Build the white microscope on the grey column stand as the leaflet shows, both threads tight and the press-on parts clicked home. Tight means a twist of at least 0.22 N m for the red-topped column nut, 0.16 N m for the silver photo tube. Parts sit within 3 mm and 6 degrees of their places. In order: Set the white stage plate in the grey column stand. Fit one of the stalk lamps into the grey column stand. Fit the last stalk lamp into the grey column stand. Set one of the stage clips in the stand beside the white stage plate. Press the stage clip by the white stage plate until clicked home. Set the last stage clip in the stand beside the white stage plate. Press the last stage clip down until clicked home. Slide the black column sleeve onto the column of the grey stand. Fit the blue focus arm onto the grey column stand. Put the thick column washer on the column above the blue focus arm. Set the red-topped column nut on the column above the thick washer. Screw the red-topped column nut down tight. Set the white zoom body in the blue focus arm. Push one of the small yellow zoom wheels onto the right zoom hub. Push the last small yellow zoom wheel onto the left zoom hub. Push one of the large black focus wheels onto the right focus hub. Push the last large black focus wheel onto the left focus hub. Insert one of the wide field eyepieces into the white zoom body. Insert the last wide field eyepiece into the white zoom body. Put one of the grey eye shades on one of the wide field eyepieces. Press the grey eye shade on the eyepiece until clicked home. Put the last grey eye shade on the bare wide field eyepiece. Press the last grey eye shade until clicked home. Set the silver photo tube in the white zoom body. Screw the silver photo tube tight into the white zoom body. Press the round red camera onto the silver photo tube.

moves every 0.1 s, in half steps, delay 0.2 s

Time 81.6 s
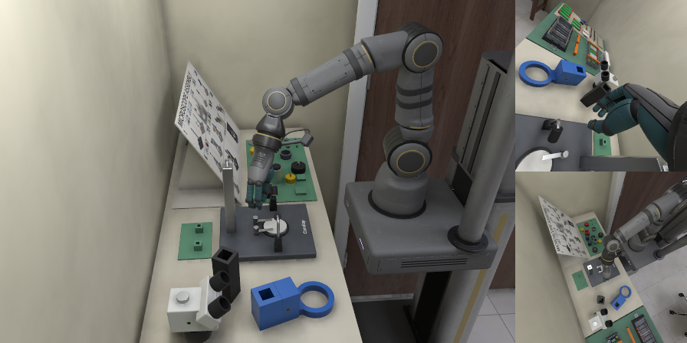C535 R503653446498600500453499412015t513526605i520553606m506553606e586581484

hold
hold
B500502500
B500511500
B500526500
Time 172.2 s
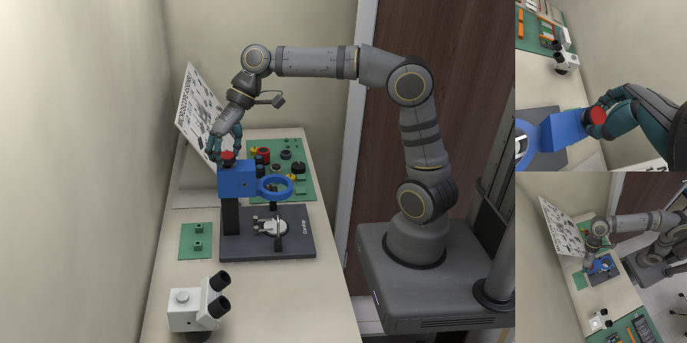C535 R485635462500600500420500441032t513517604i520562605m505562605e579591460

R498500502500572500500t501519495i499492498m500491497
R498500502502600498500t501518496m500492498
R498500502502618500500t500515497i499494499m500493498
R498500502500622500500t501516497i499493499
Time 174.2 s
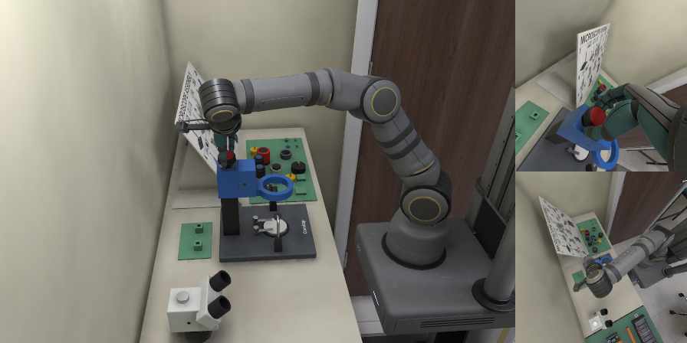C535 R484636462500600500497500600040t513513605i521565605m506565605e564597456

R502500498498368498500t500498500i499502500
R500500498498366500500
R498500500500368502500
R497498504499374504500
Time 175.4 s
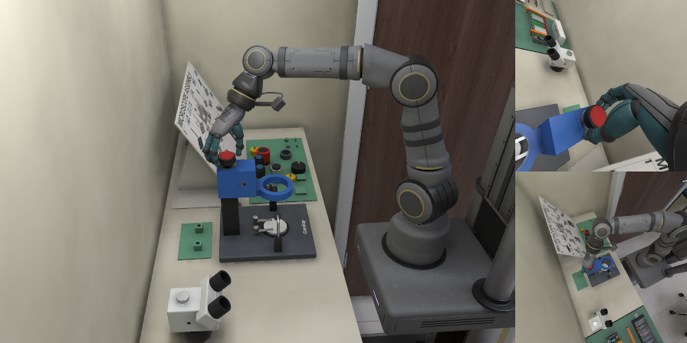C535 R485635462500600501432501427047t513509605i520569605m506569605e576593464

R500502502498406498500t500506500i500495500m500495500
R500502500498432498500t500510500
R500500500498458498500t500505500i500495500m500495500
R500500500t500504500i500495500m500495500
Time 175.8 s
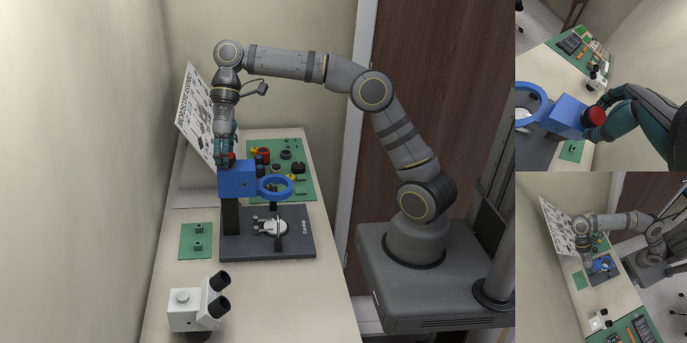C535 R484635462500600500487500401039t513514605i520565605m506565605e560605474

R500500500500492500500t500499500i500495500m500495500
Rt500505499i500498500m500498499
Rt501513497i500496499m500496498
Rt501521495i499493498m499492497
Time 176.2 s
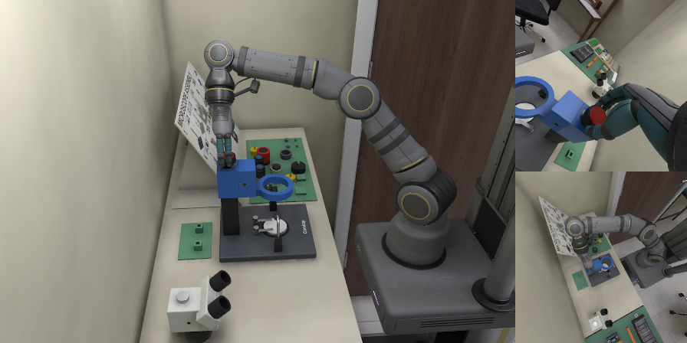C535 R484635462500600500497500400034t513516605i520562606m506563605e556607474

R500498500500522500500t502522494i499490498m499490497
R500498500500554500500t502522494i499489498m500489497
R500498500500588500500
R500498498500610500500
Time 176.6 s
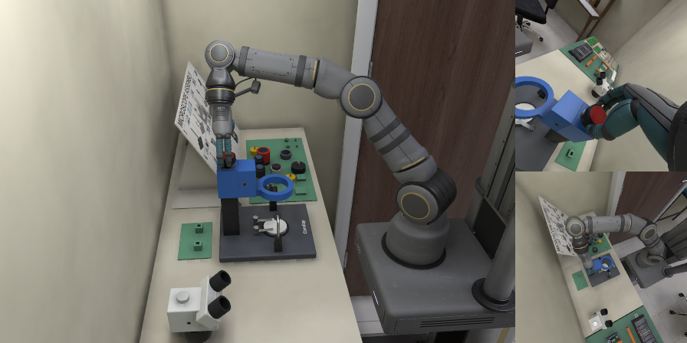C535 R484636463500600500478500402031t513518604i520562605m505562605e560604474

R500498500500624500500
R500498500500628500500
R500498500500612502500t503521495m499491498
R500498500500584502500t503520495i498491498
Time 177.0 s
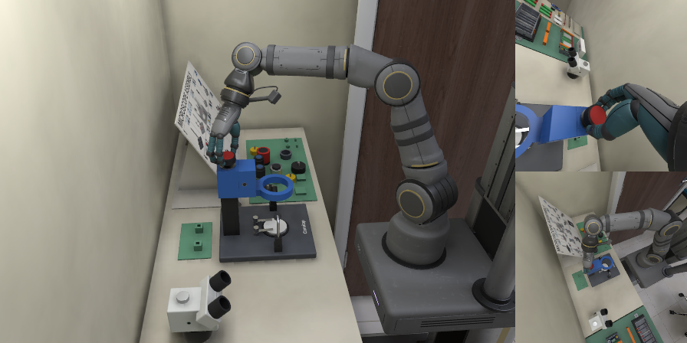C535 R484636462501600500424501435031t512518604i521561605m506561605e577592462

R500498500500558502500t503519495m500492498
R498498500500546500500t503518495
R498498500502542500500t503517496i499492499m500493498
R498498500502542500500i499492498
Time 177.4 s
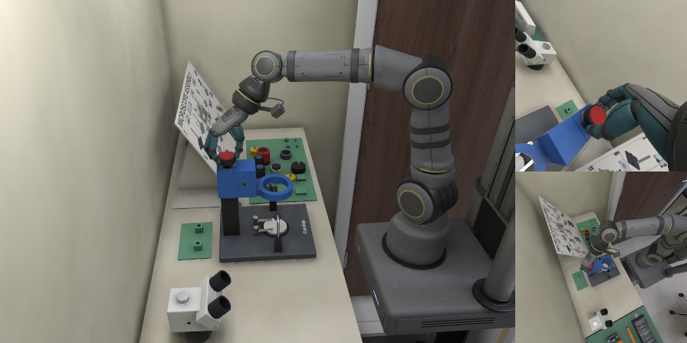C535 R485636462500600499404500474031t512518605i520562605m505562605e585589453

R498498500502542500500
R498500500500542500500t502516496
R498498502500542500500
R498498502500542500500t502518496
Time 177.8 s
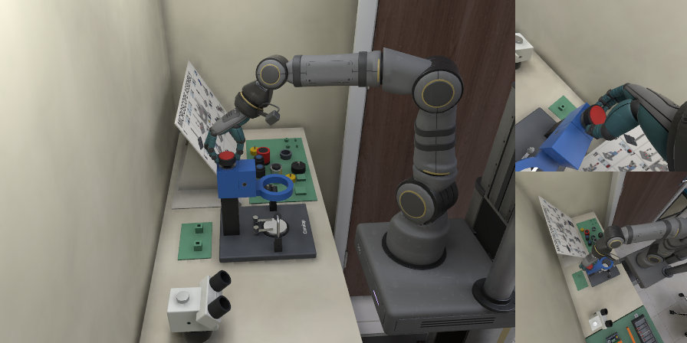C535 R485636462500600500400500499031t513517605i520561605m505561605e587589449

R498498502500542500500
R498498502500542500500t502520495i499491499m500492498
R500500500500554500500i499491498
R500500500500580500500
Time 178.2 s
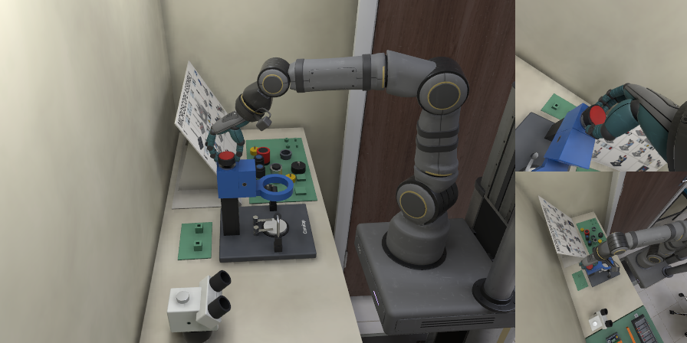C535 R485636462500600500404500528031t513517605i520561605m505561605e588589447

R500500500500606500500t503518495
R498500502500622500500
R497498504500628502500t503517496e401528559
R497498504502632500500
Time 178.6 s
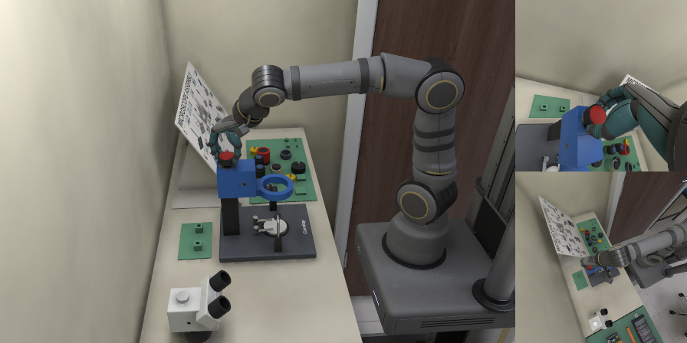C535 R485636462501600499431501573031t513518604i521562605m505562605e583590451

R497498504502628500500t503519495
R498500502502618498500t503519495m500493497
R500500502502596498500t502512498i499496499m500496499
R500500502500562498500t501502500i500499500m500499500
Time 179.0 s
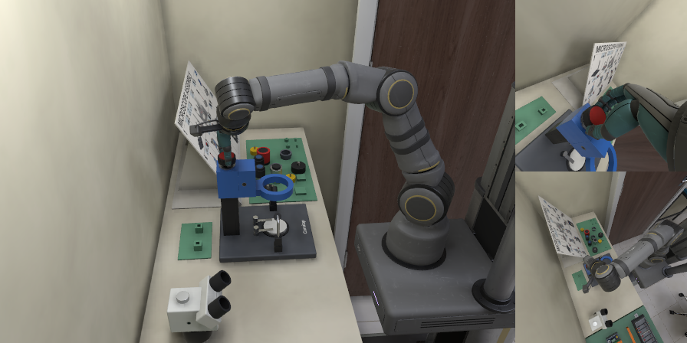C535 R484636462499600500509500600031t511517605i520561605m505561605e562598457

R500500502500524498500t501499500i500501500m500501500
R502500502500484500500t502499500i500502500m500501500e517486495
R500500502500452500500t502499500i500503500m500502500
R502500502498426500500t502498500i500503500m500503500
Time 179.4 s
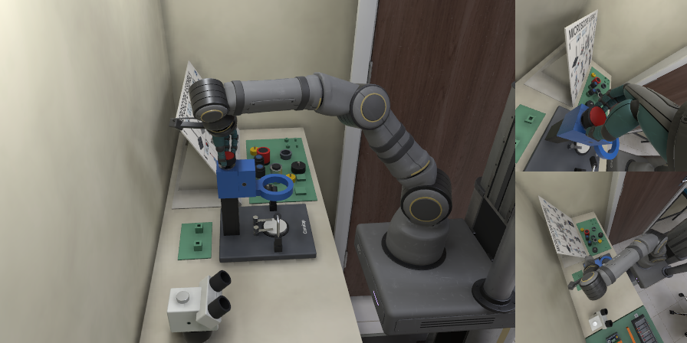C535 R484636462500600500524500597035t511515605i520562605m505562606e556602455

R502500502498406498500t501493500i500507500m500507500
R502498500500386500500i500505500
R502498500500374500500t500496499
R502500498500368500500t500500499
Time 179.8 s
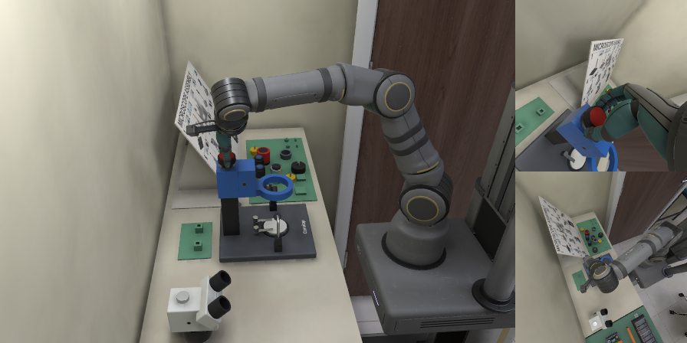C535 R484636463500600500471500596046t512510605i520568605m505568606e571593455

R500500500498368500500t500501500
R498498502498370502500
R497496504499374504500
R497496504499376504500
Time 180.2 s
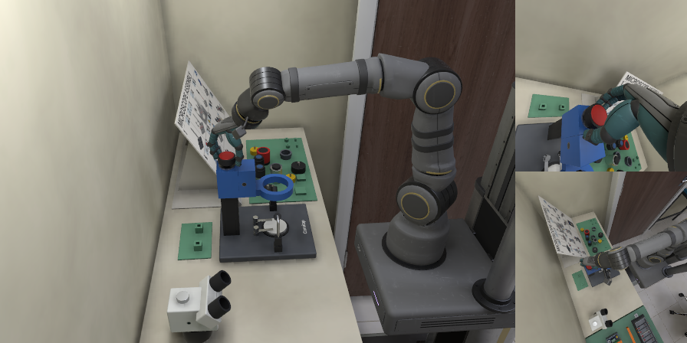C535 R485636462502600500411502546047t512509604i520569605m505570606e587589448

R497496504500374502500m500499500
R496498501498370502500
R496498501496366501500
R496498499496364499500e418536600
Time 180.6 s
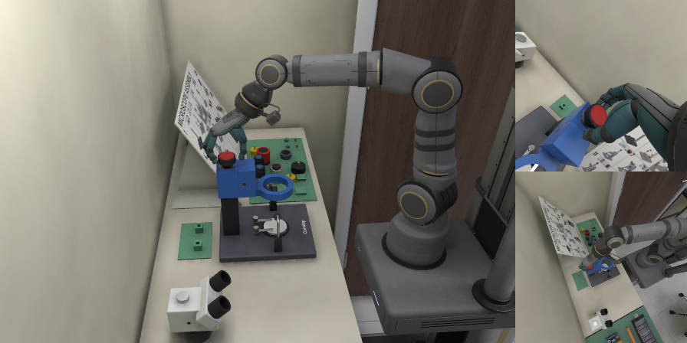C535 R485636462501600502404501471047t512509605i520569605m505569606e584590453

R498498502496364499500
R500498502498376500500
R500500502498390500500t500503500i500497500m500497500
R500502500498416500500t500508500i500495500m500495500
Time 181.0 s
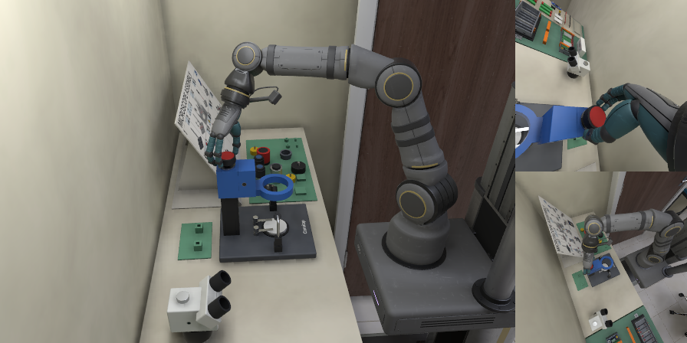C535 R484635462500600501454501411047t512509605i520569605m505569606e569597469

R500502500498440498500t500510500i500495500m500495500
R500502502498468498500t500505500i500495501m500494500
Rt500504500i500495501m500494500
Rt500499500i500498500m500500499
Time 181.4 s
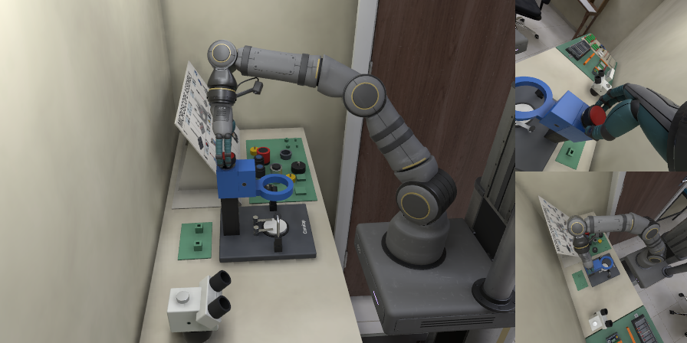C535 R484636462500600500495500400035t513517605i520564605m505564606e557606473

Rt501508499i499497499m500496499
Rt501517496i499493498m500493497
R502500500500506500500t502523494i499490498m500489497
R500498500500532500500t501518495i499491498m500491497
R500498500500566500500t501514497i499493499m500493498
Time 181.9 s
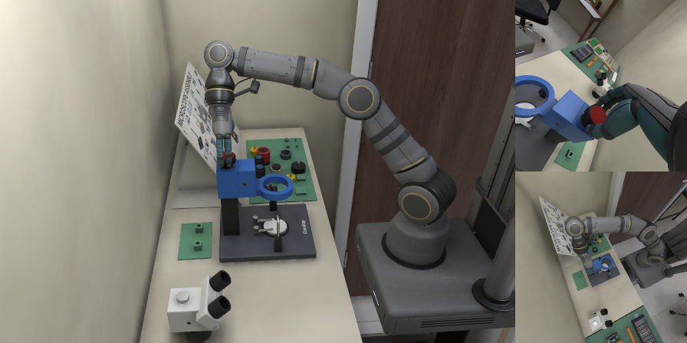C535 R484636463500600500495500400031t513519604i520563605m505563605e557607473

R500498498500598500500
R500498498500618500500t503516496i498492498m500492498
R500498500500626500500t504515496i499493498m500493498
R500498500500624502500t505517495m500493498
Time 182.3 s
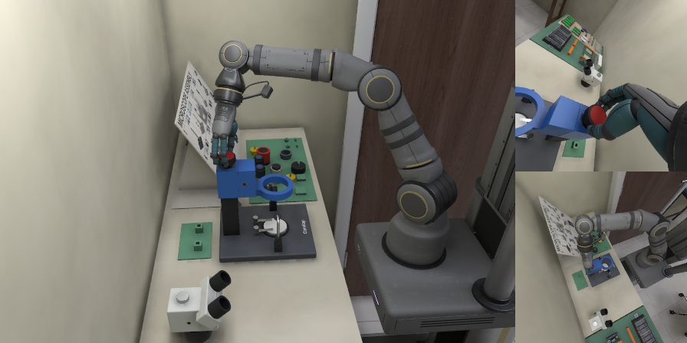C535 R484636462501600500448500415031t510518604i520562605m505562605e571596468

R500498500500600502500t506518495i499492499m500492498
R500500500500500500500t508519495
Ri498491498
Rt510518495m500491497
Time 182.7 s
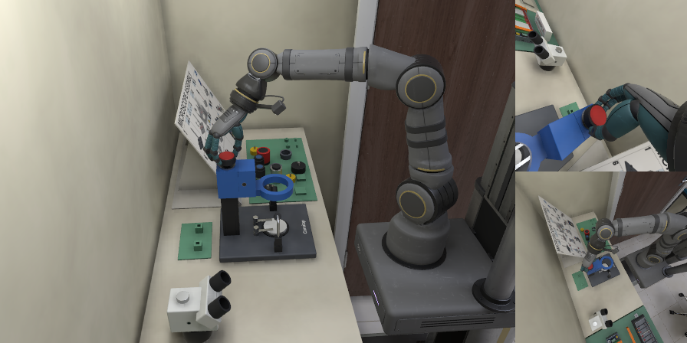C535 R485636462500600500411500455030t507519604i521562605m505562605e582590456

Ri498490498m500492498
hold
hold
R500498498500504500500
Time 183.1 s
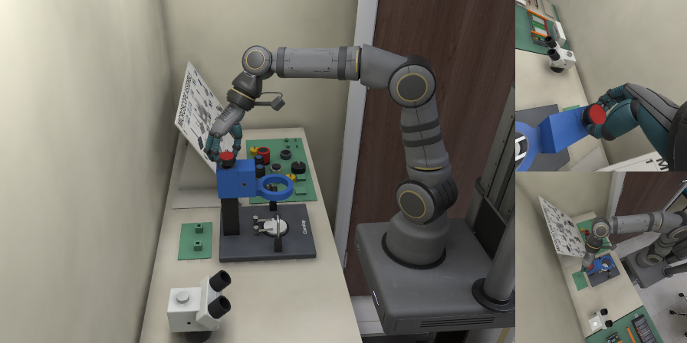C535 R484636463500600500419500441030t512519604i521563605m505561605e579591460

R500498498500514500500
R500498498500524500500
R498498498500530500500
R498498498500534500500
R498498498500536500500t508517496m500493498
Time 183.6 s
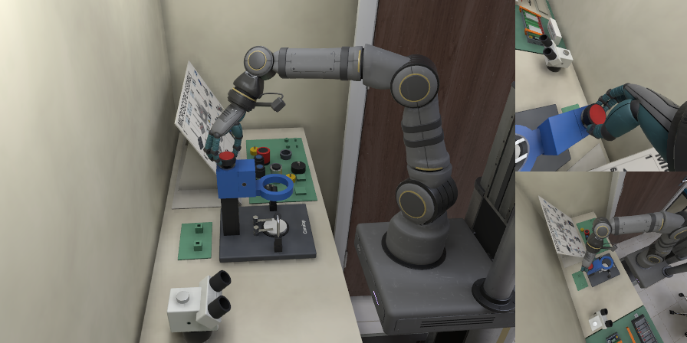C535 R484636463500600500414500449030t511519604i521562605m505561605e581591457

R498498498502536500500
R498498498502536500500t509516496i497492498
R500498498500532500500t510516496m500494498
R500498500500522500500
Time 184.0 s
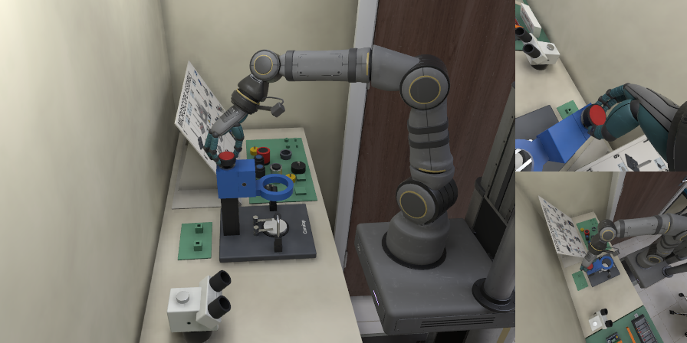C535 R484636463500600500405500470030t509518604i521562605m505561605e584590453

R498498500500514500500t511515496
R498498500500512500500t512517496
R498498498500512500500t512518495i498491498
R500498498500510500500m499494498
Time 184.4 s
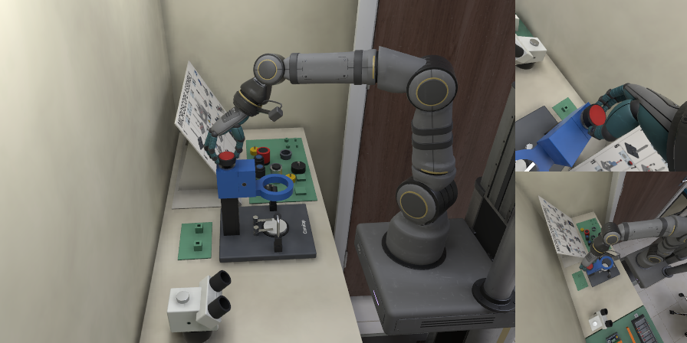C535 R484636463500600500402500481031t509518604i521562605m506561605e585589451

R498498498500508500500t513519495i498490498
Rm499493498
hold
hold
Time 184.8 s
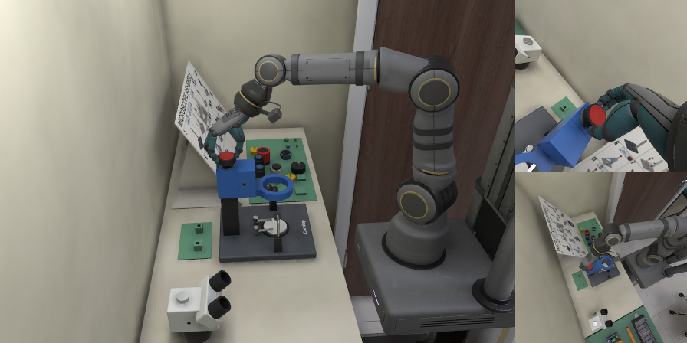C535 R484636463500600500401500485030t509518604i521562605m505561605e586589451

R498496498t510513497i498493499m500496499
Rt503504500i499498500m500499500
Rt500499500i500501500m500501500
R500492498t500499500i500501500m500502500
R502470498t501499500i500502500m500502500
R505448495500494500500t501498500i500503500m500503500
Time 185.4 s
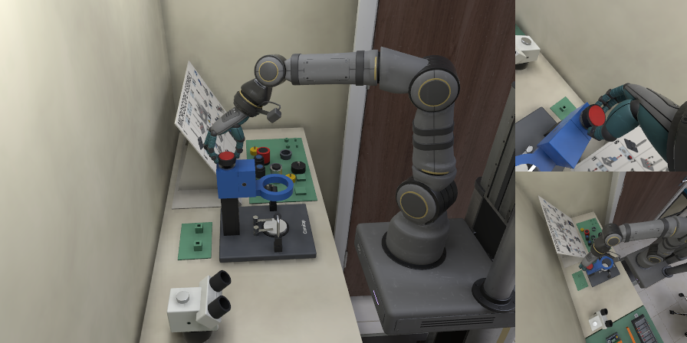C535 R484635463500600500401500485034t508516604i521563605m505562605e586589451

R517442473502474502500t502493500i500506500m500506500
R530456440501450504500t502497500i500503500m500503500
R530484396501428506500t503493500i499507500m500507500
R518512363503416507500t502490500i499511500m501511500
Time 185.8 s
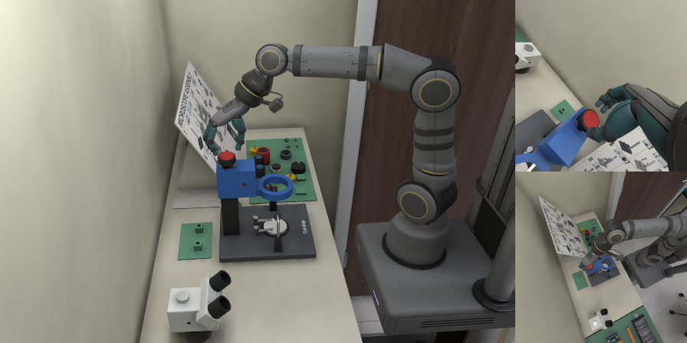C535 R487627458498600500404499473043t510512604i521568605m505567605e587589449

R501536343503414507500t502485500i499516500m501516500
R488552339503416507500t501486500i500511500m500513500
R475562343503420507500i500506500m500508500
R466570347505422507500e406524545
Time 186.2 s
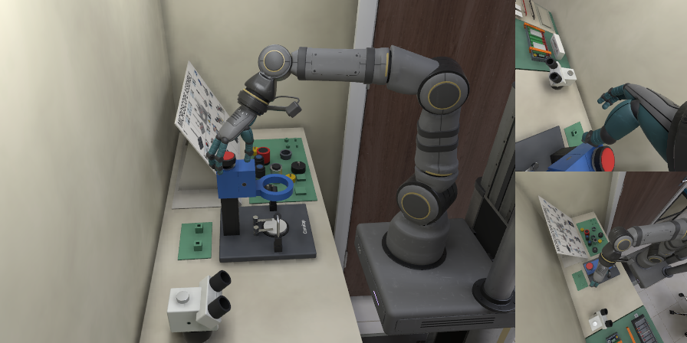C535 R489631433494600501429496429071t512498604i520583605m505581605e586589449

R454578355505426507500
R445582361505428507500
R434588377504430509500
R428594395507434507500
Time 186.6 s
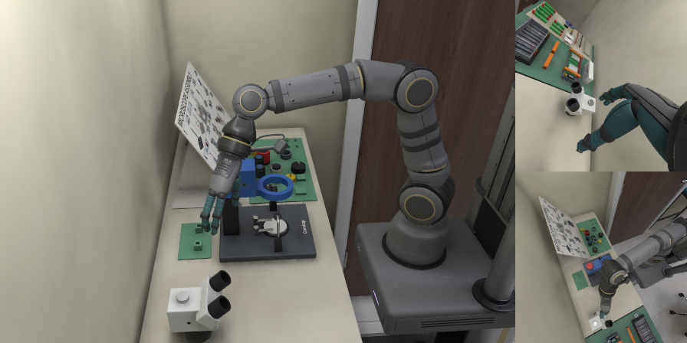C535 R483642410491600501463497407078t513494604i520584606m505584605e566595456

R440592432505452507500
R458580464503470505500
R480550490
hold
